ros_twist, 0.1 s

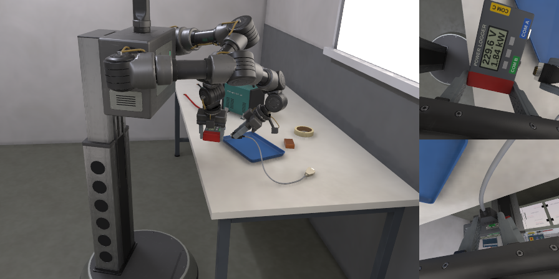R 417 56 937, -69 7 -72, -2 -100 -9, 31. L 320 20 929, -2 29 -96, 100 1 -2, 70. Base. Camera 522 -1374 1538, -14 90 -40, 99 17 4

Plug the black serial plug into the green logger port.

right_twist: {linear: {x: 0.000, y: 0.000, z: 0.000}, angular: {x: 0.00, y: 0.00, z: 0.00}}
right_gripper: {position: 0.000}
left_twist: {linear: {x: 0.000, y: 0.000, z: 0.000}, angular: {x: 0.00, y: 0.00, z: 0.00}}
left_gripper: {position: 0.060}
cmd_vel: {linear: {x: 0.000, y: 0.000}, angular: {z: 0.00}}
